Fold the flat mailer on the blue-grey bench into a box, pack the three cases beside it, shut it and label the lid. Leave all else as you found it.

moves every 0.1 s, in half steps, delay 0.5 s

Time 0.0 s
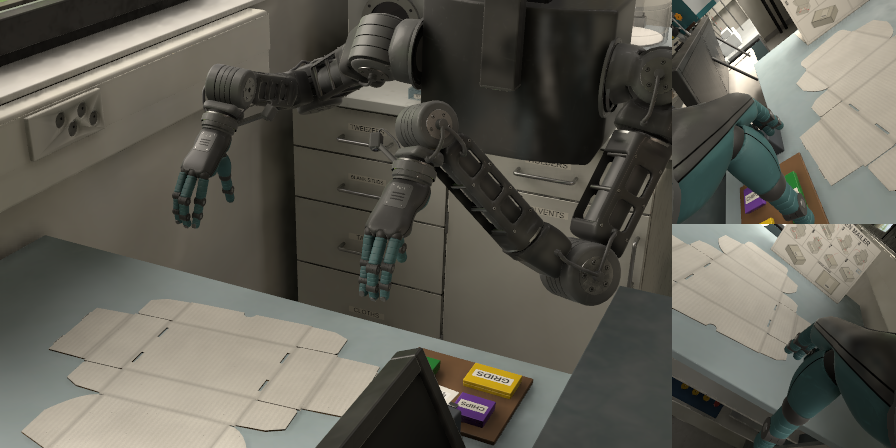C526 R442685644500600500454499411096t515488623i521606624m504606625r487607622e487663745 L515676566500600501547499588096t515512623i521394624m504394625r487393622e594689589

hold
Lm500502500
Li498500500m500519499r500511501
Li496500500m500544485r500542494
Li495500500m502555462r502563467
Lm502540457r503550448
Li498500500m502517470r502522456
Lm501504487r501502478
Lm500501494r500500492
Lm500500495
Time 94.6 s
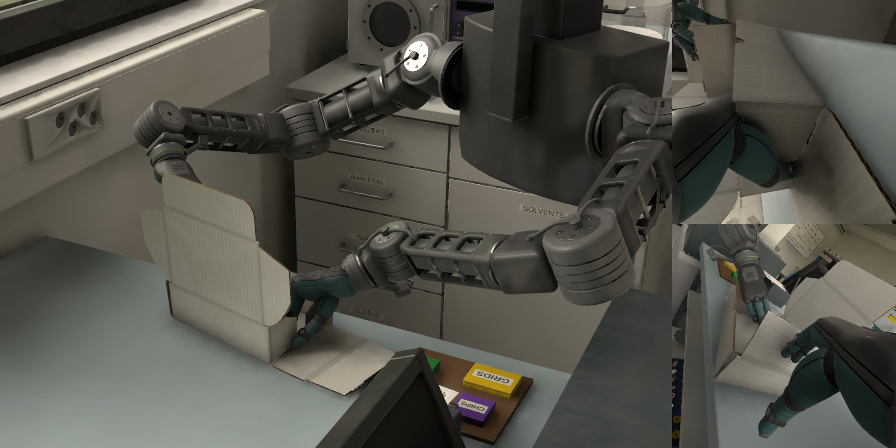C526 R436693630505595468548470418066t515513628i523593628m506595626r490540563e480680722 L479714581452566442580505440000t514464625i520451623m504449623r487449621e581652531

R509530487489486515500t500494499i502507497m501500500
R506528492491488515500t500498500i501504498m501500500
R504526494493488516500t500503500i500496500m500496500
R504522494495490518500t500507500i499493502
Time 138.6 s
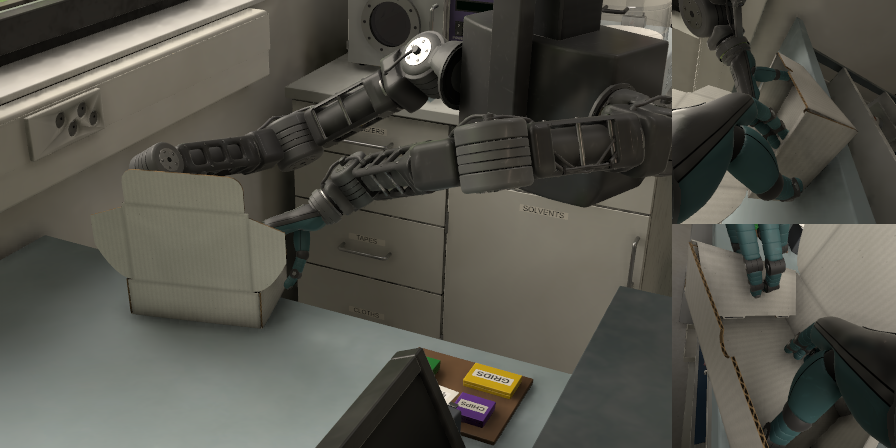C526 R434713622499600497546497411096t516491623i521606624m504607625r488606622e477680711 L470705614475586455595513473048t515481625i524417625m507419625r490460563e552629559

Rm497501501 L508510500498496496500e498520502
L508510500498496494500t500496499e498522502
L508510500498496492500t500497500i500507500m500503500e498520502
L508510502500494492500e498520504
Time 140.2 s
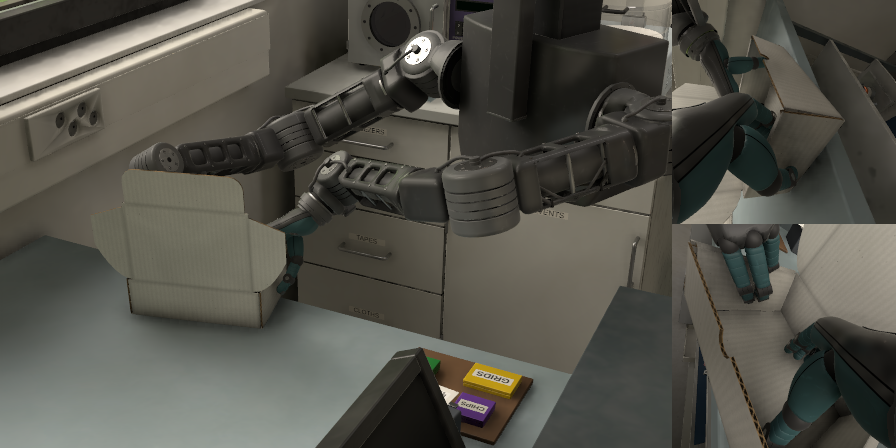C526 R434713622499600497546497411096t516491623i521606624m504606625r488606622e477680711 L470709614486581443598502478020t516465622i524429625m506431624r490459561e550646561

Lt501491497i499513497m500508498r500500499
Lt501490496m499509497
Lt501489496i499513497
Rm496501502 Lt501488495i498514496m499510496r500499499
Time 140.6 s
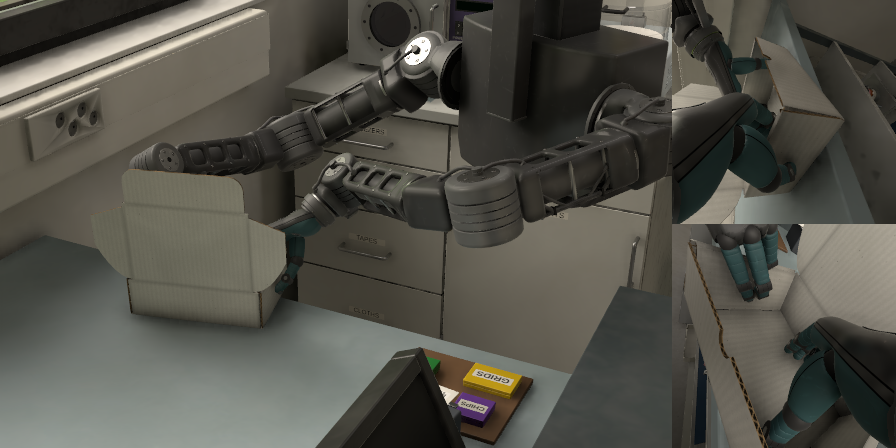C526 R434713622499600497546497411096t516491623i521606624m504607625r488606622e477680711 L470708614484581443598504478017t516463622i524430626m506433625r490459559e551647561

Rt503500500 Lt501487495
Rm496501501 Lt501486494i498515496
Lt502485494m500511496r500500499
Lt502484494i499516496
Lt502483493m500512495
Lt502482492i498517495m500513495r499500499
hold
Lt502480491i498518494m499514494r500499499
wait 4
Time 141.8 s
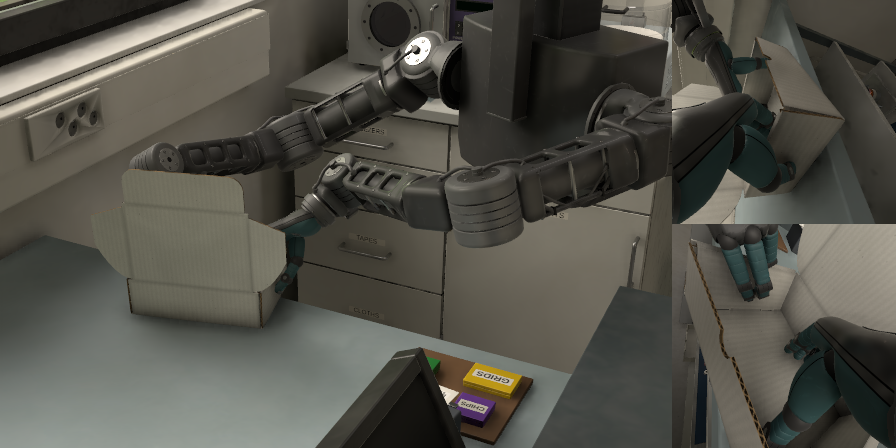C526 R434713622499600497546498411096t515491623i521606624m504607625r488606622e477680711 L470708614484581443598504478016t516462622i523430625m506433624r490458557e551647561

hold
hold
Rm497500502
hold
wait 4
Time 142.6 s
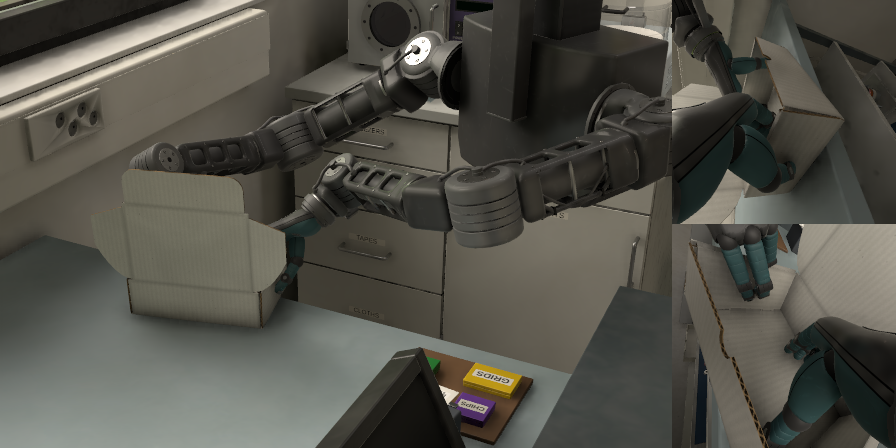C526 R434713622499600497546497411096t515491623i521606624m504607625r488606622e477680711 L470709614484581443598504478015t516462622i524431625m506433624r490457557e551647561

hold
L512504497502498500500
L514502497502498506500e507510490
L514498497503500514500e513520483
L516496497505500522500e519532479
L514492497506498528500t502478491i498519495m500516494r500500499e519526479
L514490499505498526500e515516483
L512488499505500522500t502479491m499516494
L508488502503500514500t502479490i497514496m499517493
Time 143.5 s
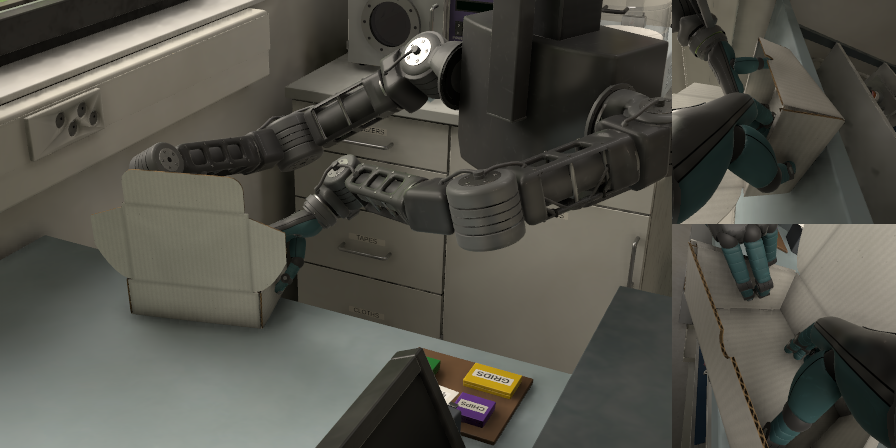C526 R434713622499600497546497411096t515491623i521606624m504607625r488606622e477680711 L470708614480581444597509478014t516462621i524432625m506434624r490457557e552649559

L506488502t502479489i498512496
L504490502497498488500t502478489i498512496m499517492
Rm498501502 L502492502495498474500t502477489
L500496504492500464500
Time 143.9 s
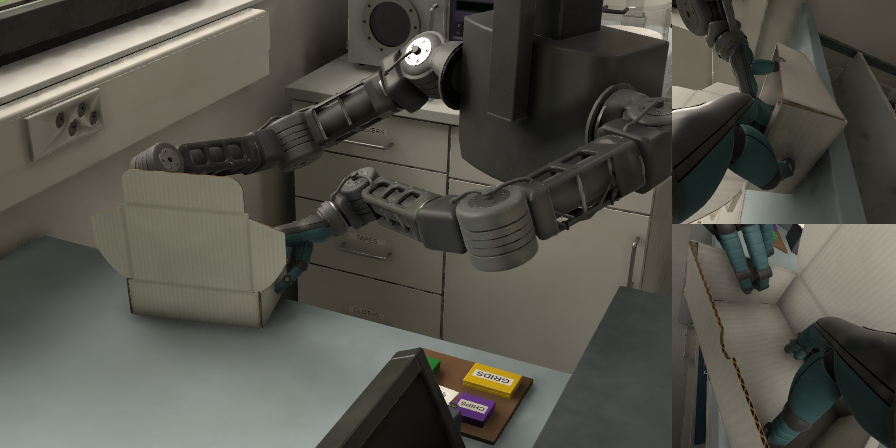C526 R434713622499600497546497411096t515491623i521606624m503606625r488606622e477680711 L471708613467578447594526479004t516458621i524440624m506437624r490457556e555654555

L500498504492500462500e486508527
L502500502497500474500t502475487i498513495m500516492
Rm498501501 L506500502
hold
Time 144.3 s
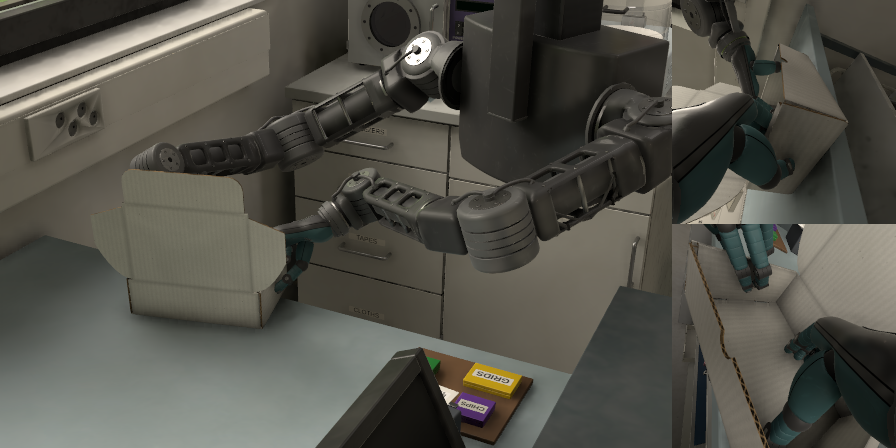C526 R434713622499600497546497411096t515491623i521606624m503606625r488606622e477680711 L471708613473580446596518479004t516458622i524441625m506439625r490457556e554653557

Rm498501501
hold
hold
hold
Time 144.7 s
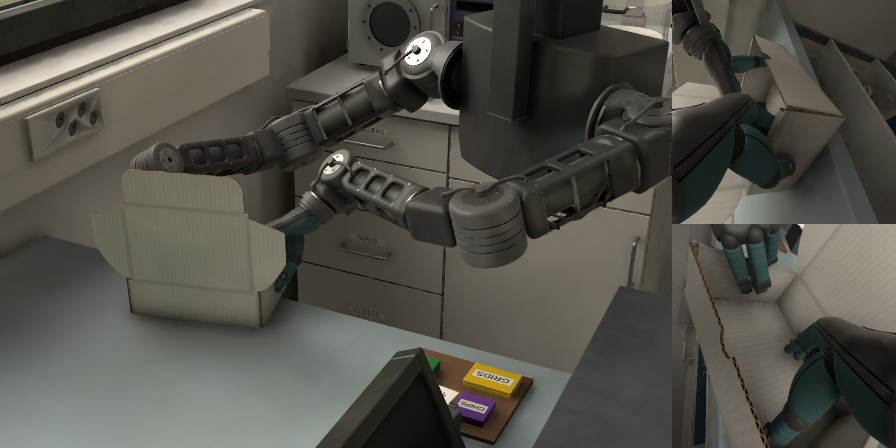C526 R434713622499600496546497411096t515491623i521606624m504606626r488606622e477680711 L471708613488581443598500479004t517459622i524441624m508441624r490457556e552654560

hold
hold
hold
hold
Lt501473486i498512496m497514493
Rm499502501
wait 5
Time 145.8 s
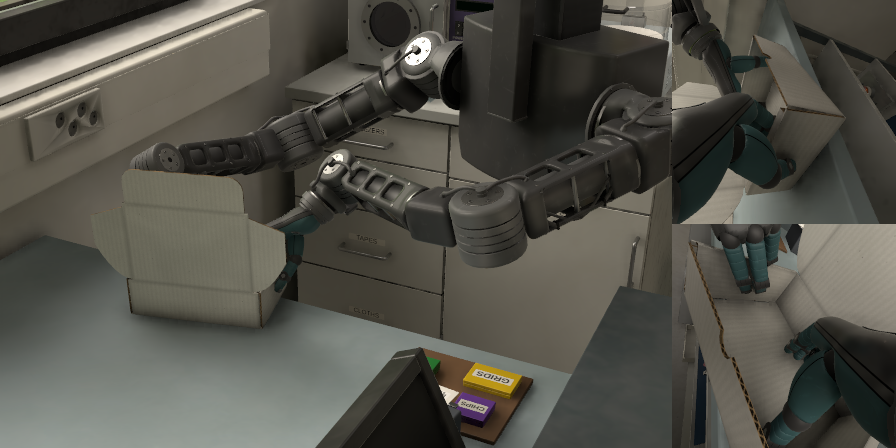C526 R434713622499600497545497411096t515491623i521606624m504606625r488606622e477680711 L471708614487581443598500478004t517459622i524441625m505441624r490457556e552654560

hold
hold
hold
hold
Rm498501501
hold
hold
Rm498501502
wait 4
Lt500473486
hold
hold
L508502502t500477489i498510497m500513494
L506516500t499481491i499508497m500511495
Rm498502502 L504530498t498484493i499507498m500510496
L504538498t498487495i500504499m500507497
L506540496498500498500t502486495
L508538496t506487496i499507498m500505499
L510542495t506487496i499506498
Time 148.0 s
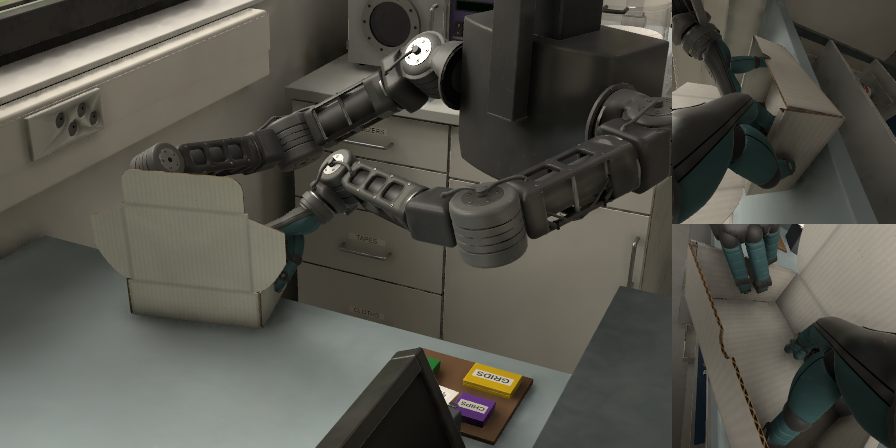C526 R434713622499600497545497411096t515491623i521606624m504606625r488606622e477680711 L471708614487581443598500478004t516459622i523441625m506441624r490457556e552654560

L510542495i499504499
L512542495t505486496i499503499m500502499
Rm497502501
Lt505486495
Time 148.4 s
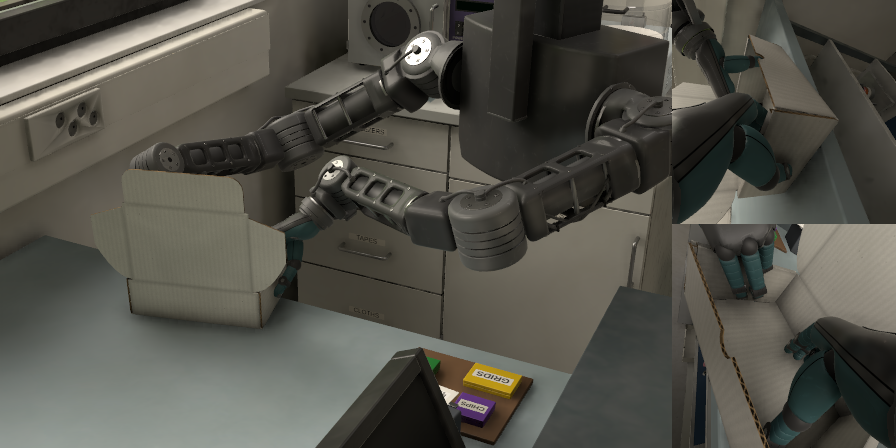C526 R434713622499600496545497411096t516491623i521606624m504606626r488606622e477680711 L470711614486581443598501478005t511463623i524443624m506443623r490457554e552656561

hold
R514542507
L516542497t504486496
Rm496502501
hold
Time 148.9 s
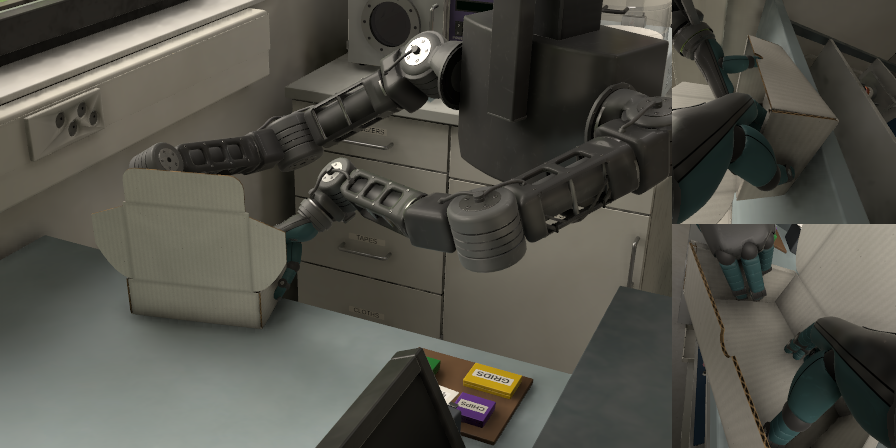C526 R434713622499600496546497411096t516491623i521606624m505606625r488606622e477680711 L469711614486581443598502478005t512466624i523445624m506445623r490457553e552656562

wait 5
Li500501499
hold
hold
Rm496502501
hold
hold
Rm495503500
hold
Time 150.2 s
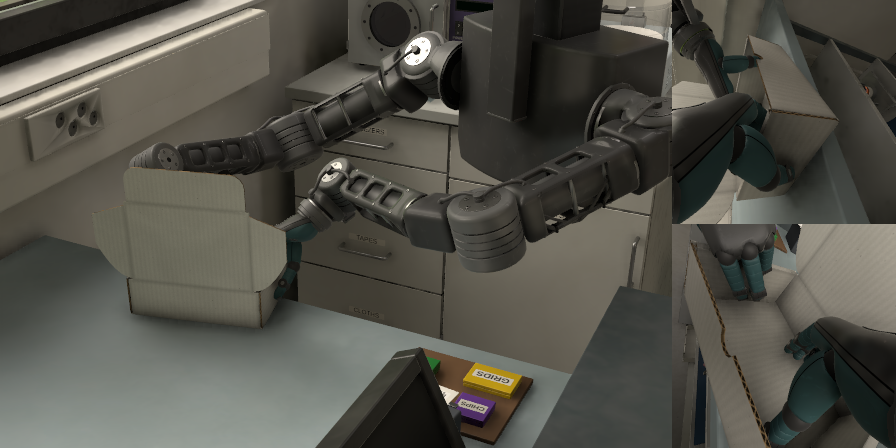C526 R434713622499600497546497411096t516491623i521606624m504606625r488606622e477680711 L469711614486581443598502478006t512466624i523445623m506445623r490457553e552657562

hold
hold
Rm496502501
hold
Rm496502502
hold
hold
hold
hold
hold
hold
Rm496503501
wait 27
Rm497504502
hold
hold
hold
Rm496503500
hold
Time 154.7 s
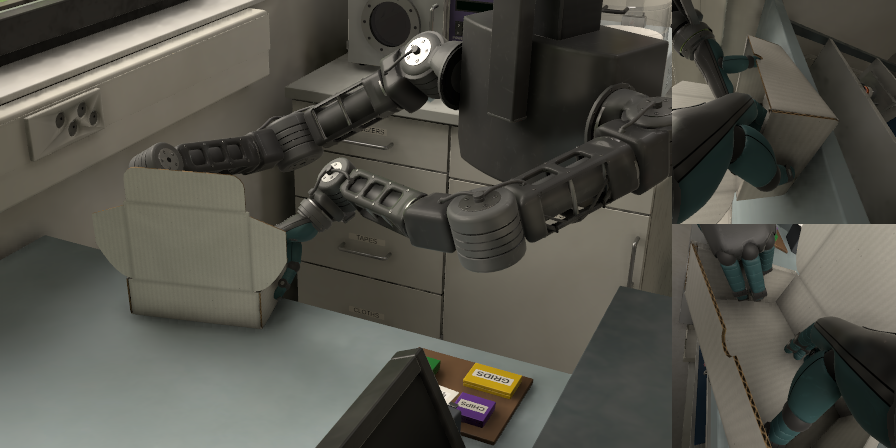C526 R434713622499600497546497411096t516491623i521606624m504606625r488606622e477680711 L469711614486581443598502478006t512465624i523445623m506445623r490457553e552657562

hold
hold
hold
hold
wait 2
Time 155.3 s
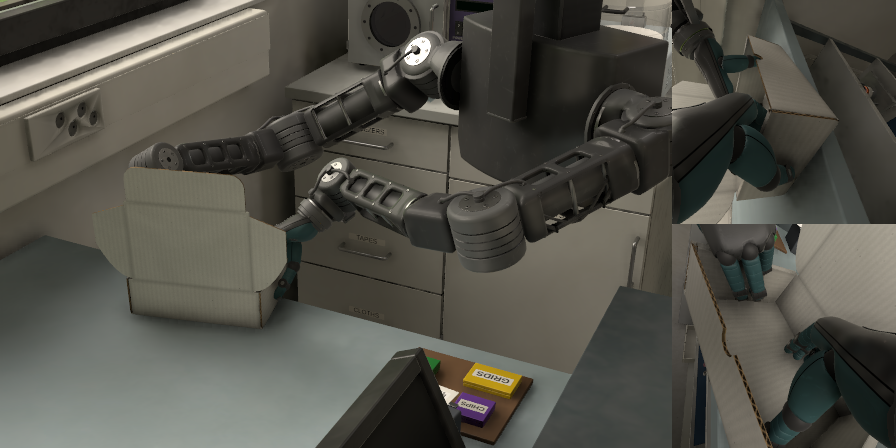C526 R434713622499600497546497411096t516491623i521606624m504607625r488606622e477680711 L469711614486581443598502478006t512465624i523445623m506445623r490457553e552657562

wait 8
R514508505t501504502i500498501m497500500r500498500 L514518497e510526497
R514474503t500517502i500488501m499488500r500488500 L514498497t505478492i499506498m500505498r500500504e514534495
R510444499t498516501m502487500 L510494497500500498500t506470486i498512495m499510495e510526497
R498424496i500488500m502489500r500489500 Li497514495m499512494r500500501
R494422496t499502500i500490500m501488500r500490500 Lt504478491i497511496m499510495
R500430502500504500500t499501500i500495500m500495500r500495500 Lt504481492i498510496m500509496
R511446523500512500500i500496500m500495500r500495500 Lt504478491i498511496m500509496
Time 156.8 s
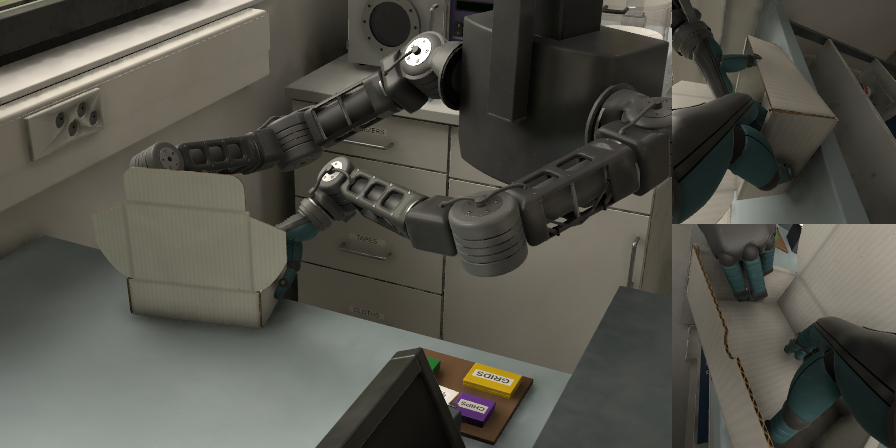C526 R436711623500600499545499411091t517497624i521601625m502604626r488602622e476680711 L471711614487581443598500478005t513463623i524443624m506443624r490457555e553660561

R521462547500520500500t500505500i500497500m500499500 L502502500t504480492i499510496
R524476563500526500500t501518499i499490500m500495500 Li498510496
R524484565500528498500t500504500i500497500m500498500
R521488553500522498500t500494500i500503500
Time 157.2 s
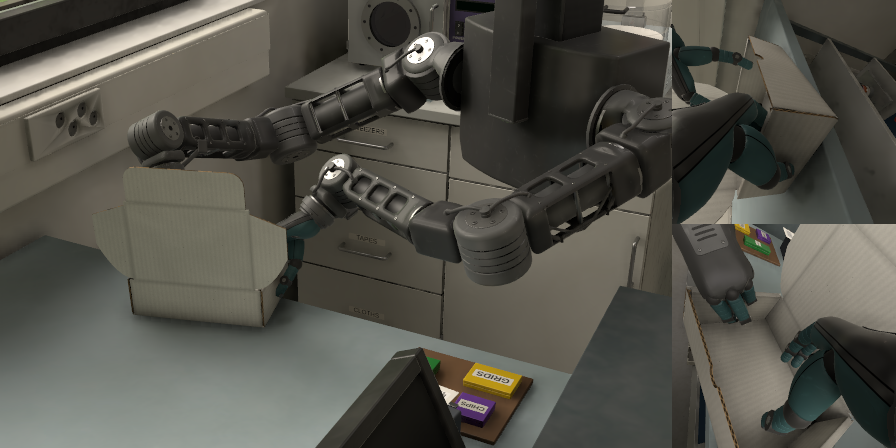C526 R436693623500600500543500410065t515508625i521587625m504588625r488588622e473674709 L471710613487581443598500478004t513463623i523444624m506443624r490457556e554661561

R516492539500516500500i500505500
R509496520
R502500506 L500502500
hold
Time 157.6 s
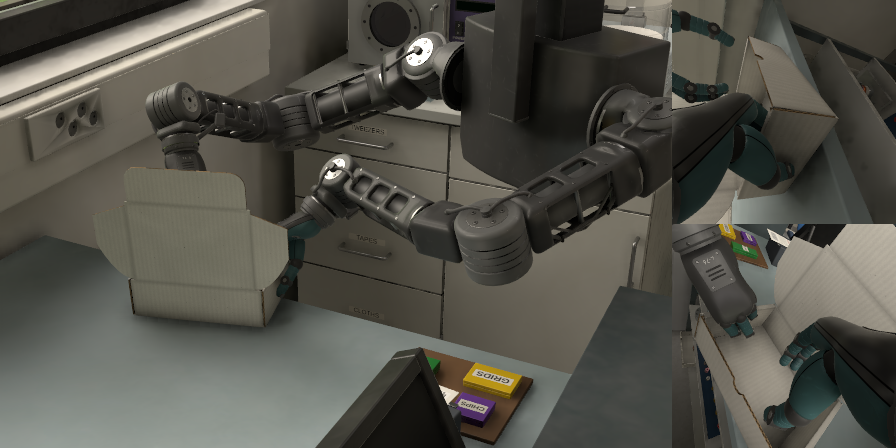C526 R440688634500600500528500404049t515519624i521580625m504585626r488586622e477672725 L471710613487581443598500478004t513463623i523444625m506443624r490457556e554661561

hold
R500502500500502500500
hold
L498502500t503480492
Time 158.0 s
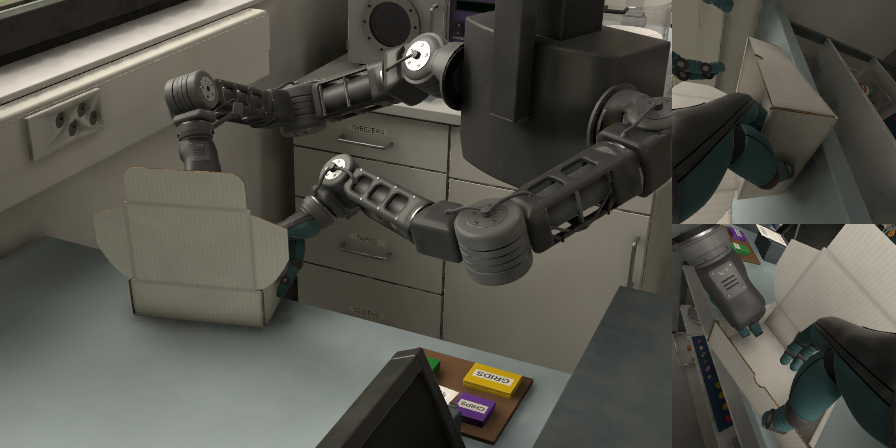C526 R442687639500600500521500402062t515508625i521585625m504585626r488586622e479671732 L471710613487581443598500478004t513463623i523444625m506443624r490457556e554661561

L494502500
hold
L498500500
hold
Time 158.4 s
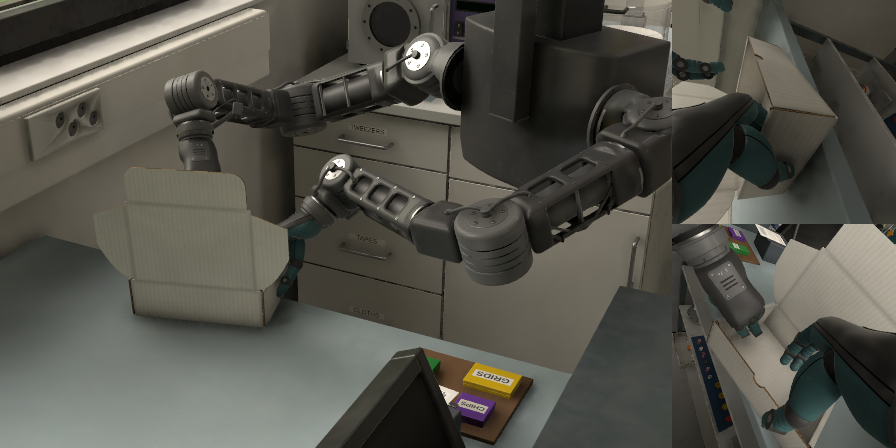C526 R442687639500600500520500402062t515508625i521585625m504585626r488586622e479671732 L471710613487581443598500478004t513463623i523444625m506443624r490457556e554661561

hold
R506500492500504500500t500505500i500495500m500495500r500495500 L499500478500510500500
R513498481500508500500 L497500454500522500500
R522496467500512500500t500505500m500495500r500495500 L498500428498532500500t502479491i498511495
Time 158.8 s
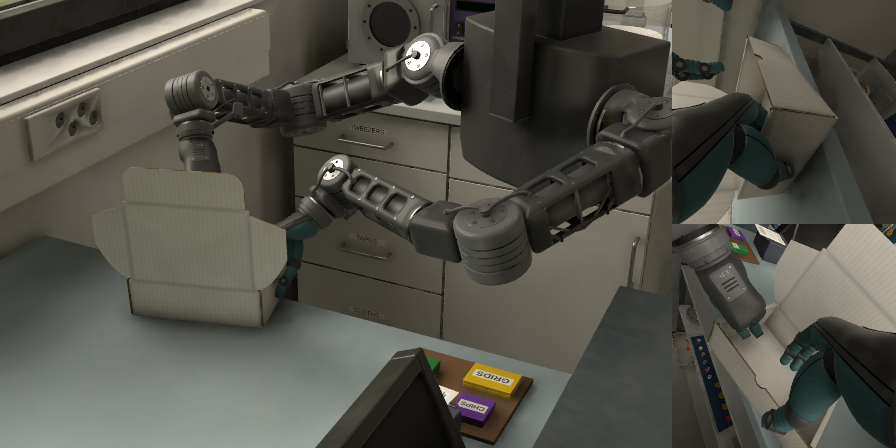C526 R442687639500600500520500402062t515508625i521585625m504585626r488586622e479671732 L470710613487581443598500478004t513463623i523444625m506443624r490457556e554661561

R526496458500516500500t500504500i500496500m500496500r500496500 L499500414500538500500t502481493i498510496
R530496458500518500500t500504500m500498500 L499500406500540500500t502479492i498511496
R530496458500518500500t501514498i500491499m500495499 L499500406500540500500e568468426
R528494458500516500500t500504500i500497500m500498500 L499502408500542500500
R526494458500516500500t500498500i500502500m500501500 L497502410500540498500t502481492i498510496
